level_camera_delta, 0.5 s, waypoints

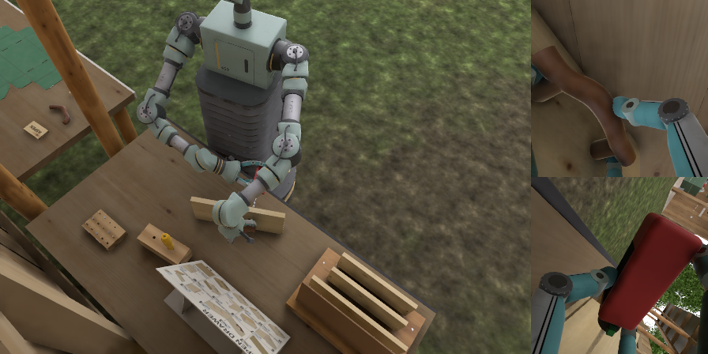R -8 1313 776, 90 43 -13, 41 -90 -13, 76, tips 0 -9 144, 57 40 150, -44 40 151. L -89 1302 547, 4 99 14, -18 14 -97, 89, tips 0 -1 139, 65 -44 146, -63 -45 146. Base. Camera 2141, 2 86 52, 100 -2 0

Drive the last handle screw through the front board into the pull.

R498499494499502500485t500533473i481477502m516470499 L501503505500496501485t500471471i477524505m525528504 B500500500
